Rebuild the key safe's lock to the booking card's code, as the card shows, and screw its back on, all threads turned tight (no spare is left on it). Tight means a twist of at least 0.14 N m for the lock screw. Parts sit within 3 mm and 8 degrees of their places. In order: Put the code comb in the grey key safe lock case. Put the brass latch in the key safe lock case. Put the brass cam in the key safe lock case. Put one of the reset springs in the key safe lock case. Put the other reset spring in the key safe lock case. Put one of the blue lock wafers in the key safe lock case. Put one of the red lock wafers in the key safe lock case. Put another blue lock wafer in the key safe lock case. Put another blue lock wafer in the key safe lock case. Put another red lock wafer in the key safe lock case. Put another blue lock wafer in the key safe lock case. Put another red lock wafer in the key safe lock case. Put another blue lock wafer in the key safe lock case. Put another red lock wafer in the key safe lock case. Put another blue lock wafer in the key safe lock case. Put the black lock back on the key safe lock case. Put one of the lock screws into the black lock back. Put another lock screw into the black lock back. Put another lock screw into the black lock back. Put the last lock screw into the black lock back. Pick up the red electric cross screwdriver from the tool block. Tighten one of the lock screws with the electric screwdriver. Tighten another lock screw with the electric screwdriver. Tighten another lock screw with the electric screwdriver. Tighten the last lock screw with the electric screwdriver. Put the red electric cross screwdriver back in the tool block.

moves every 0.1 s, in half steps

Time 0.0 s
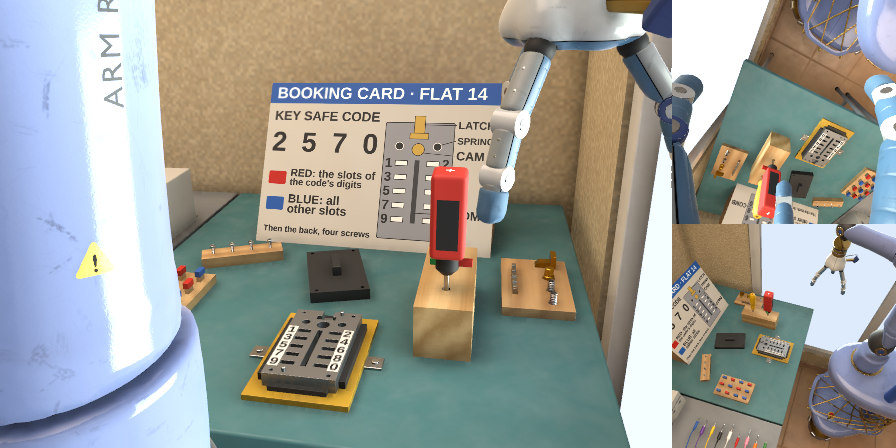C521 R538532357500600500404500529142t500418647i571541647m429541647e478470302

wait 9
R499502502
R499512508t500506500i495497500m505497500
R497526518t500512500i490494500m510494500
R497544529t500511500i490494500m510494500
R496558537t500509499i491495499m509495499
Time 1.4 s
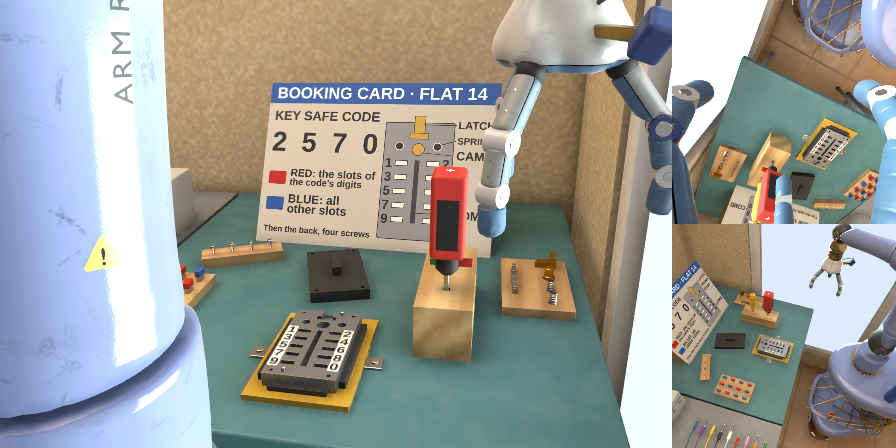C521 R537538361500600500404500529126t500429647i562535647m438535647e479470305

R494566541t500506500i491495500m509495500
R495566539t500505500i490495500m510495500
R495554533t500506500i490494500m510494500
R497540523t500507500i490494500m510494500
R497520512t500508500i490494500m510494500
